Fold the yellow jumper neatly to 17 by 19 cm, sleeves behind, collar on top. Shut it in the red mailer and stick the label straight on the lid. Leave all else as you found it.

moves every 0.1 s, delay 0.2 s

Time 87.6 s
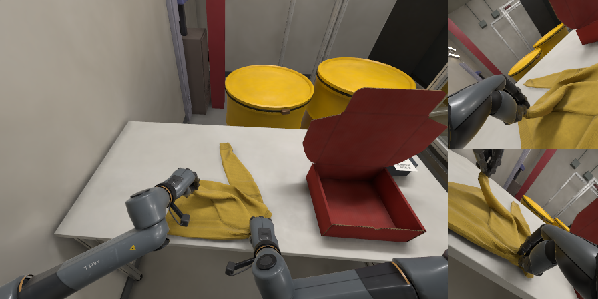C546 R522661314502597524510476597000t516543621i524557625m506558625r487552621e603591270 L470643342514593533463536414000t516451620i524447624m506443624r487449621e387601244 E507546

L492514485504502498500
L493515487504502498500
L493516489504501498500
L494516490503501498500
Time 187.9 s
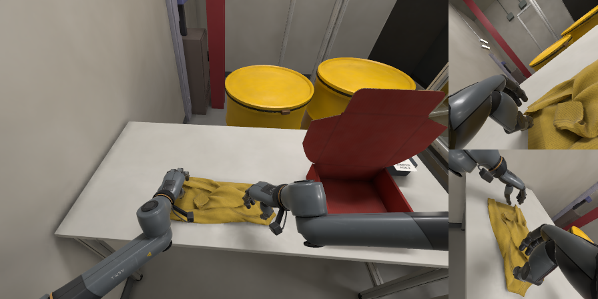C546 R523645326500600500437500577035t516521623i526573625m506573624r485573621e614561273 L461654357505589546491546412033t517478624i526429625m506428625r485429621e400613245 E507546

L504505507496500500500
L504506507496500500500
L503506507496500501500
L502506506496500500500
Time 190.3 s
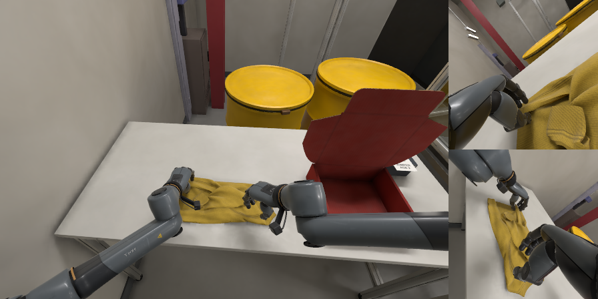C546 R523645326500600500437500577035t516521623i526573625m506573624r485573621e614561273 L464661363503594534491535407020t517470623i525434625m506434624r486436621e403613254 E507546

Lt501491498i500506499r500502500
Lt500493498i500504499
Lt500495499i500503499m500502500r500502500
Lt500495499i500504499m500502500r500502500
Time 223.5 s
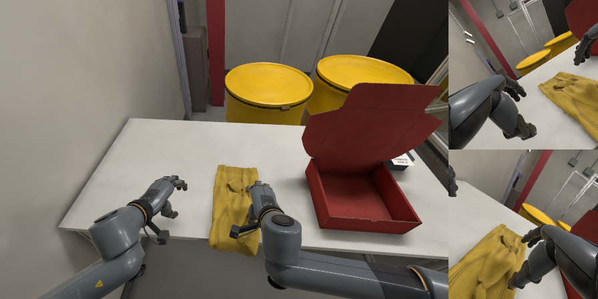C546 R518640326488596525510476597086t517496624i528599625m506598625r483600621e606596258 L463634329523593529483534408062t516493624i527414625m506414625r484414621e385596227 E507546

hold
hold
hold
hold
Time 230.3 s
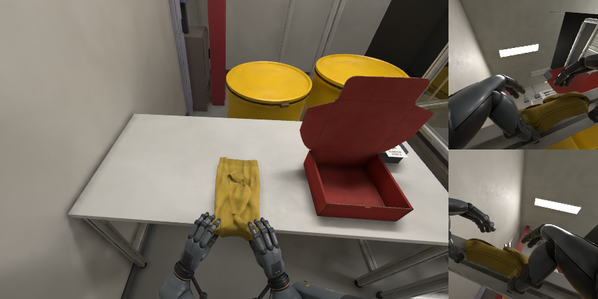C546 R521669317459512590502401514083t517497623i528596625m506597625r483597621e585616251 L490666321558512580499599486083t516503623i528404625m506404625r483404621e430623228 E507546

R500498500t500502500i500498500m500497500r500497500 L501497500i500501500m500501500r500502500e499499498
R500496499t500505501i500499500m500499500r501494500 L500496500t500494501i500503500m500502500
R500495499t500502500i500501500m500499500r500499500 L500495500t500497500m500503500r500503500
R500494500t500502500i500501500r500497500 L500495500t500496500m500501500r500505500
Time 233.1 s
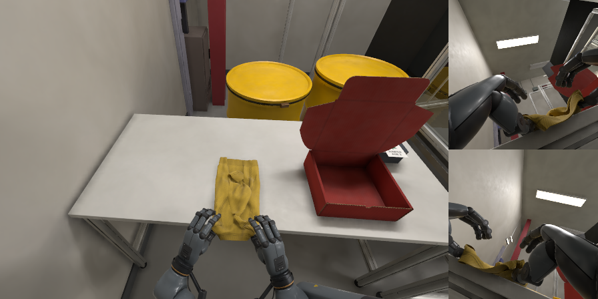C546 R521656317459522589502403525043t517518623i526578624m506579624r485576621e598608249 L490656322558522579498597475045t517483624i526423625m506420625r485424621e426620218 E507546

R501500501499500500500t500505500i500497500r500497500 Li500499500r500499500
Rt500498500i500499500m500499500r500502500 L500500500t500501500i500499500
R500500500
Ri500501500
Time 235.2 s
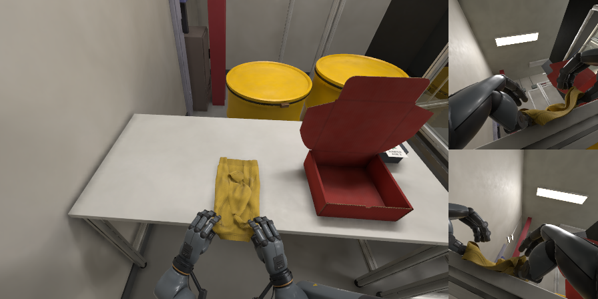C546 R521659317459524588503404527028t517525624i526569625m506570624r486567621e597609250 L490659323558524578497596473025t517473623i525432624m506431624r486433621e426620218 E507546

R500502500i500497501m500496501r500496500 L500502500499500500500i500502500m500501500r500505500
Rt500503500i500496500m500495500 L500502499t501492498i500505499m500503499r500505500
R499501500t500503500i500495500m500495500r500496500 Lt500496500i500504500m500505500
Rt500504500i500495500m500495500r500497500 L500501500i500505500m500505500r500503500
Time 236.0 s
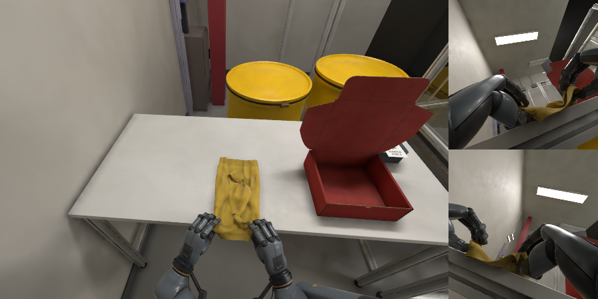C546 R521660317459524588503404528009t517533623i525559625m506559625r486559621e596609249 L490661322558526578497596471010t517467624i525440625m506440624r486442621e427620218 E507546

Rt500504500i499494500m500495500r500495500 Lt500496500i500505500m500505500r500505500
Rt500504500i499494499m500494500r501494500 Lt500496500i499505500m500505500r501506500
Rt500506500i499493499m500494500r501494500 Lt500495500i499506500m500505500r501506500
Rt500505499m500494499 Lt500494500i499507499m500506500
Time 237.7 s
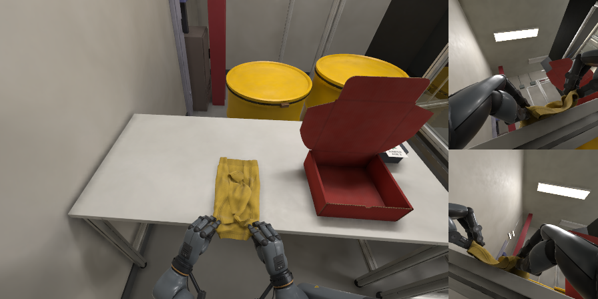C546 R521659317459530586504406534000t516534625i524550625m506552626r487548621e599607248 L490659322558530575497594465000t516464625i524449625m506449626r487453621e425618215 E507546

R501490496491500501500 L498489495491500501500
R501488496490499501500 L497488496490500501500
R501487497490499501500 L497487497490500501500
R501487498490500501500 L498487497490500501500
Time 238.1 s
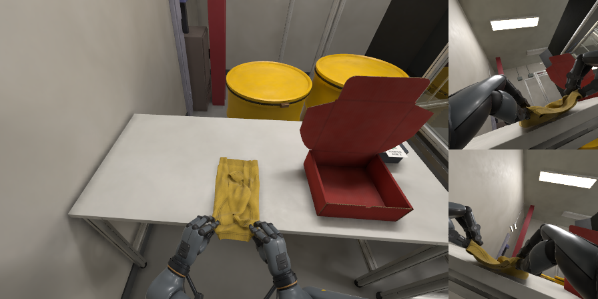C546 R521655315458541581505412547000t516534625i524550625m506552626r487548621e605602246 L489655320558541571495588453000t516464625i524449625m506449626r487453621e424614208 E507546

R501487498489500501500 L499486498489500501500
R501486499488500501500 L499486499488500501500
R500486500488500501500 L499485500488500501500
R500485501488500501500 L500485501488500501500
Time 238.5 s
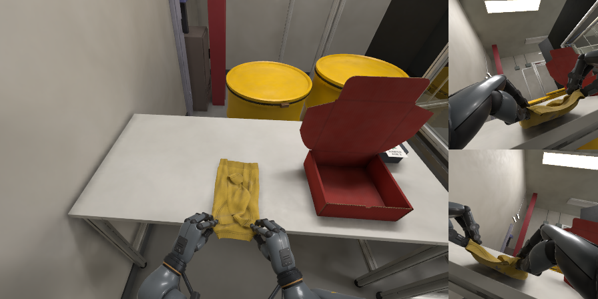C546 R521649314457553573506421561000t516534625i524549624m506552626r487548621e611596244 L489649319557553562493579439000t515464625i524449625m506449626r487453621e424610201 E507546

R500484502488500501500 L500484502487499501500
R500484502487500502500 L500484502487499501500
R501485502487500502500 L500485502487500501500
R501485502488500501500 L500485502488501501500
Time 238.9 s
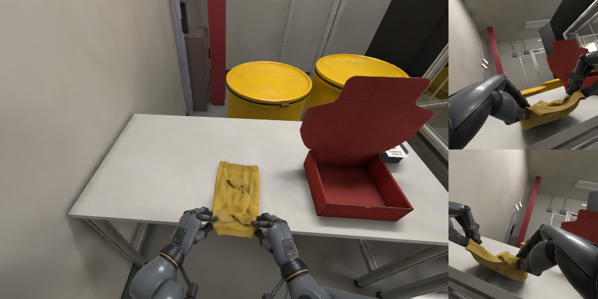C546 R521643314456565562508434575000t516534625i524549624m506551626r487548621e616589242 L489643319556565552493566425000t515464625i524450625m506449626r487453621e428608197 E507546

R500486502488500501500 L499486502488500501500
R500487502488500501500e506485504 L499487502488500501500e504504504
R500489503489500501500 L500488503489500502500e497506509
R500490505490500501500 L501490505490500501500e495508513
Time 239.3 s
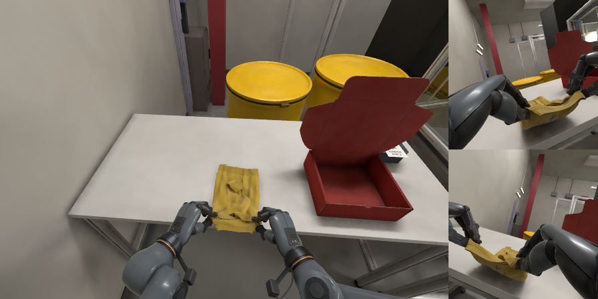C546 R522638315454574549509449586000t516534625i524549624m506551626r487548621e619583242 L489638319555574538491551414000t515464625i524450625m506449626r487453621e431609197 E507546

R500491506491500501500 L500492506491500501500e497509514
R501492507492500500500 L500492507492500501500e499510516
R501493507493500500500 L501492508493500501500
R501494508494500500500 L501494508493500501500
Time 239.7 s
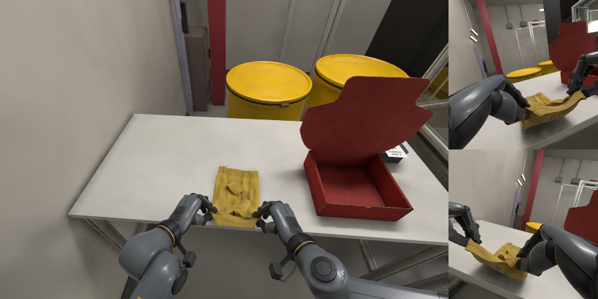C546 R522634317453580538509462592000t516534625i524549624m506551625r487548621e621578245 L489634321553580528491538408000t515464625i524450625m506449626r487453621e429613203 E507546

R501495508494501501500 L501495508494500501500e494509519
R501495507495500501500 L500496507495500500500e489507519
R500496505496500500500 L500497505496500500500e491506516
L500498502
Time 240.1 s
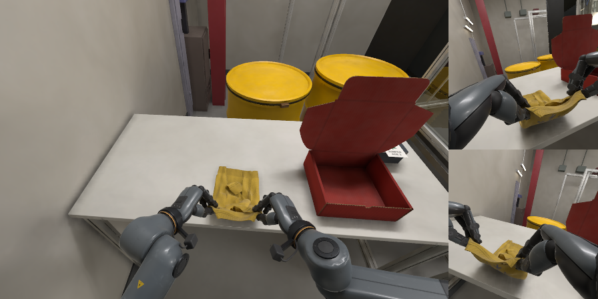C546 R522632320452582530509470595000t516534625i524549624m506551625r487548621e621575247 L489632324553583520490530405000t515464625i524450625m506449626r487453621e427617210 E507546

R500499500 L501499500499500500500
hold
L500499500
hold
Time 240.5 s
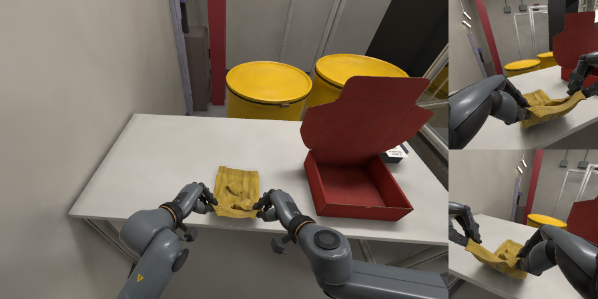C546 R522631320453583529510472596000t516534625i524549624m506551625r487548621e621574248 L489632325553583518490527404000t515464625i524450625m506449626r487453621e426618213 E507546

hold
hold
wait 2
R500499504498500500500 L500499504499500501500
R500498508496500500500 L501498508497500501500
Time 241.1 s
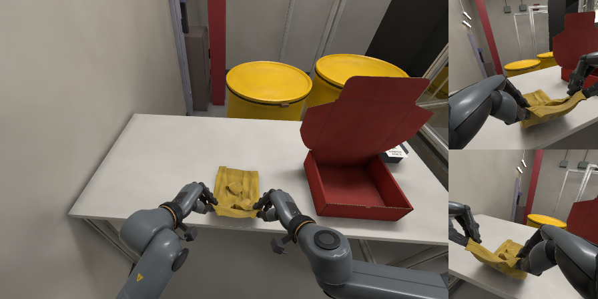C546 R522631320453583529510472596000t516534625i524549624m506551625r487548621e621574248 L489631325553583518490527404000t515464625i524450625m506449626r487453621e426618213 E507546

R501497511496500500500 L501497511496500501500
R502497513496500500500 L501497512495500501500
R502496514495500500500 L501497513495500501500
R501496515494500500500 L502497514495500501500
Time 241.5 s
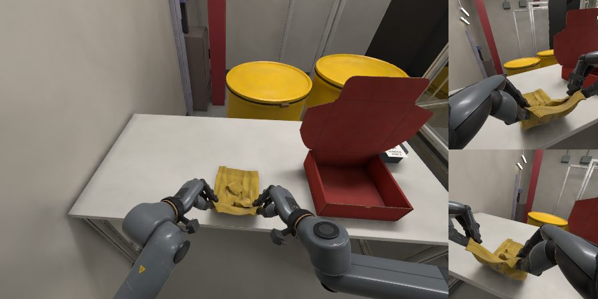C546 R522631324452584525510477597000t516534625i524549624m506551625r487548621e621572251 L490631328551585515490523403000t515464625i524450625m506449626r487453621e427621220 E507546

R501497516494500500500 L502497516494500501500
R502497517493500500500 L501497518494500501500
R502497519493500500500 L502497518493500501500
R502498520493500500500 L502498519493500501500
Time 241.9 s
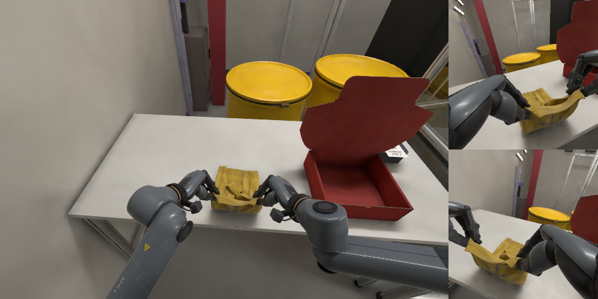C546 R523630330452586517510486598000t516534625i524549624m506551625r487548621e620568257 L490629335550586507490515402000t515464625i524450625m506449626r487453621e429624232 E507546

R502499519493500500500e495487518 L502499519493500502500e496501536
R503499520492500500500 L502499520492500502500e489497539
R502499522491500500500 L501500522492500502500e494496538
R502501522491500499500 L501501522492500502500e502497535
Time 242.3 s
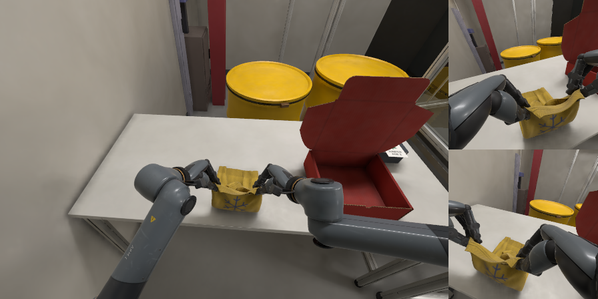C546 R524629338452587508510497599000t516534625i524549624m506551625r487548621e618563265 L491629343548588498490503401000t515464625i524450625m506449626r487453621e428625247 E507546

R502502523491500499500 L502502523491500502500
R502503523491500499500 L503503523491500502500
R502504524491500499500 L503505523491500502500
R502506523490500499500 L503506523491500503500
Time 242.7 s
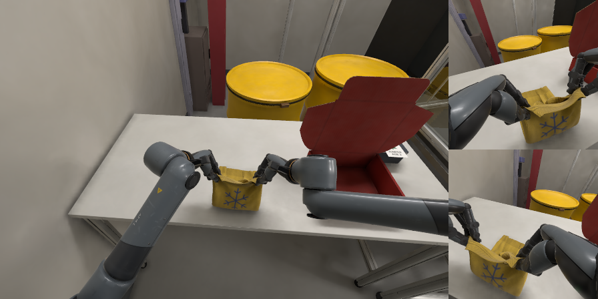C546 R525630348452588495509510599000t516534625i524549624m506551625r487548621e614558274 L492630352546588486490490401000t515464625i524450625m506449626r487453621e430623263 E507546

R502506523490500499500 L502507523491500503500
R502507522491500499500 L502507523491500502500
R502507521491500499500 L502508521491500502500
R502508520491500499500 L502508519492500503500
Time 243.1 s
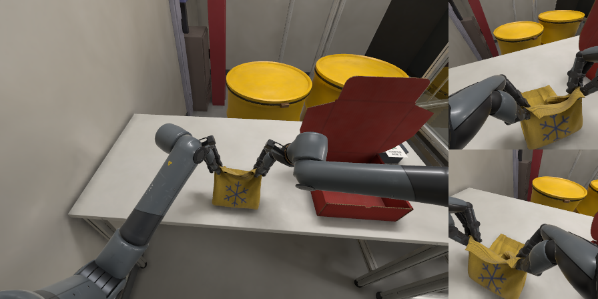C546 R526633357453586483509524597000t516534625i524549624m506551625r487548621e607554283 L493633362543587474490476404000t515464625i524450625m506449626r487453621e434619276 E507546

R502509519491500499500e481496518 L502508518492501503500
R502509517492500499500 L502509517493501502500
R501509516493500499500 L502510516493500502500
R501511515493500499500 L502511515494500502500
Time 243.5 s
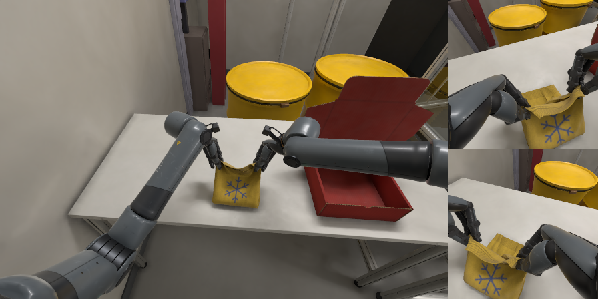C546 R527637365454584471509537592000t515534625i524549624m506551625r487548621e599553291 L494636370539584462490463408000t515464625i524450625m506449626r487453621e438613287 E507546

R501512514494499500500 L502512514494501501500
R501513513494499500500 L501513513494501502500
R501513512494500499500 L501513512495500502500
R501513511494500499500 L502512510495500502500e503487515
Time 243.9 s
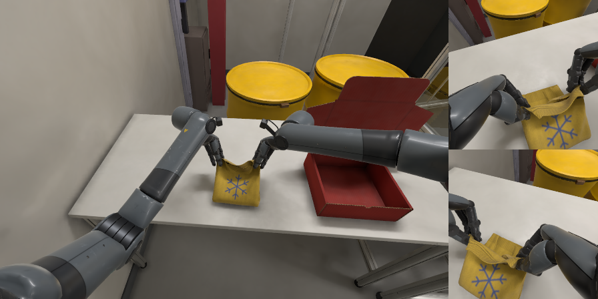C546 R527641371454580462508546588000t515534625i524549624m506551625r487548621e591558296 L494641376537580453490453412000t515464625i524450625m506449626r487453621e441608295 E507546

R501512510495500499500 L502512509495500501500e501486515
R501512509495500499500 L500511510496500501500e503485514
R501511507496499499500 L501511508496500501500e506486512
R500511506496499500500 L501510507497500501500
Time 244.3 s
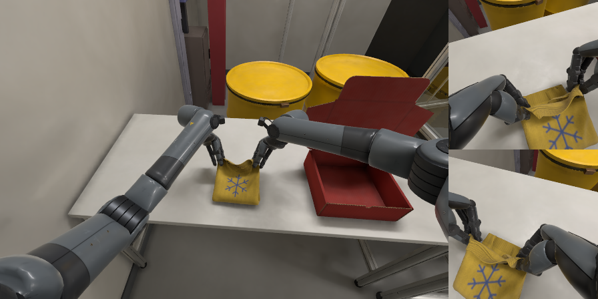C546 R528647376455577455508554584000t515534625i524549624m506551625r487548621e583563300 L495647380535577447491446416000t515464625i524450625m506449626r487453621e443601301 E507546

R501510505497500500500 L501509505497500501500
R500508504498500499500 L501507504498501501500
R500503503499500499500 L500505502
R500501501 L500501501500500500500
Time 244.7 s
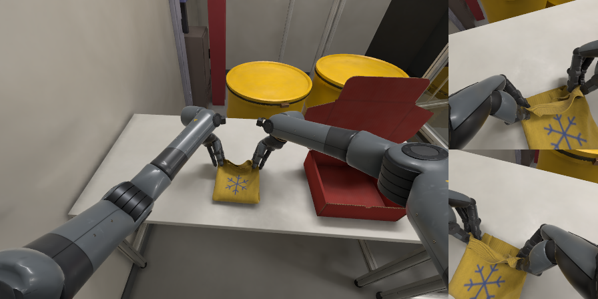C546 R528651378455574450508558581000t515534625i524549624m506551625r487548621e575568302 L495651383534575443492442419000t515464625i524450625m506449626r487453621e447596305 E507546

hold
L500499500
hold
hold
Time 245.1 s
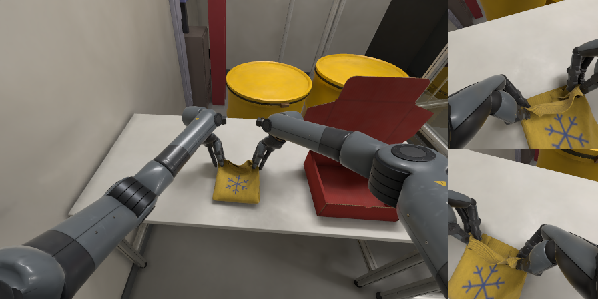C546 R528652379456574450508559580000t515534625i524549624m506551625r487548621e574568302 L495652383533575442491441419000t515464625i524450625m506449626r487453621e447596306 E507546

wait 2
R500501500 L500501500
R500502501499500500500 L500503500499500500500
R501503501 L500504500
R501503501499500500500 L499503501499499501500
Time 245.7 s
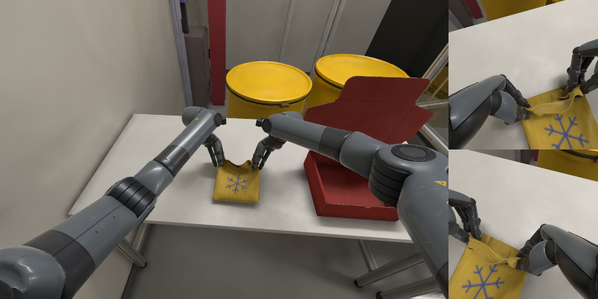C546 R528652379456574450508559580000t515534625i524549624m506551625r487548621e573568303 L495652383533574442492441420000t515464625i524450625m506449626r487453621e447596306 E507546

R501503501 L499502501
Rm500494497 L500502500499500500500
R501500501t503517495i500495498m500497498r500502500 Lt503484495i499506498m500504498r500497500
Rt502508497i500503500m500502499r499507500 L500500500t502493497i500496500m500498498r499493500
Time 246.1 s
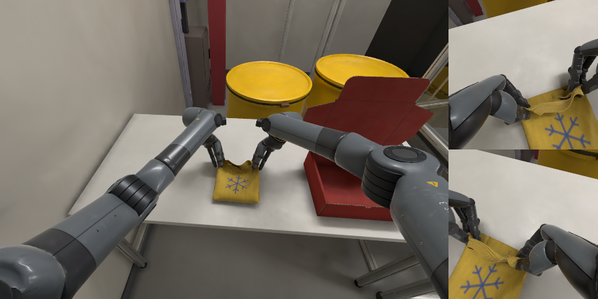C546 R528654379456574449508560580000t515534625i524549624m506551625r487548621e571569303 L495653384533574441493440420000t515464625i524450625m506449626r487453621e448594306 E507546

Rt501502498i501510501m500506499r499509500 Lt502499499i501495500m500494499r499490500
Ri501509500m500506499 Lt502500499i501494500m500494499r499493500
R500500500t502501499i501509499m500505500r500505500 Lt502500499i501492499m500495500r500495500
Li501490498m500498500
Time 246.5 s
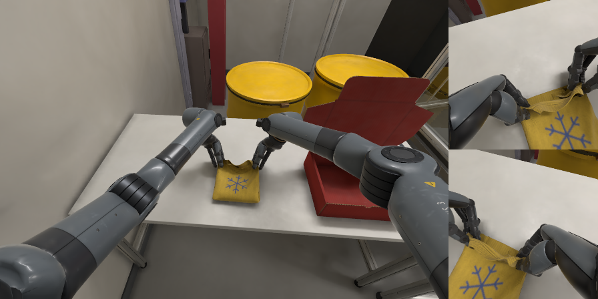C546 R529653379456574449508560580002t516535624i524554626m506555625r487555621e571570303 L495654384533573441492440421001t515464624i524448625m506445625r487445621e449594307 E507546

Rt501500500i500501500m500501500 Li501494499
Rt500497500i500501500m500502500r500503500 Lt500503500m500498500r500497500
hold
Rt499496500i500503500m500503500r500504500 Lt500504500i500499500m500496500r500496500
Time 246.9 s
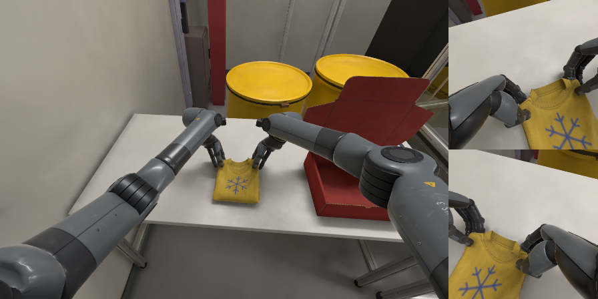C546 R529654379456574449508560580006t517536623i525560624m506559624r486558621e571570303 L495654384533573441492440421007t517464623i525439624m506442625r486442621e449594307 E507546

R500500501t500496500i500503500m500504500r500504500 L500500501t500504500i500498500m500496500r500496500
Rm500503500
hold
Rt500497500i500503500m500503500r500503500 Lt500503500i500497500m500497500r500497500
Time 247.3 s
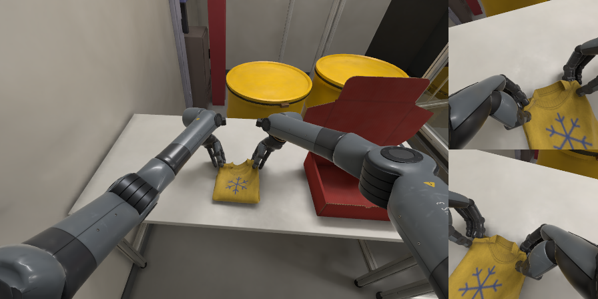C546 R529654380456574449508560580014t517531623i525562624m506562624r486563621e570570303 L495654384533573441492440421014t517468623i525437624m506438625r486437621e449594307 E507546

Ri500503500m500503500 Lt500503500m500497500
L500499500
Lr500499500
Rt500496500i500503500m500503500r500503500 Lt500503500i500497500m500497500r500497500
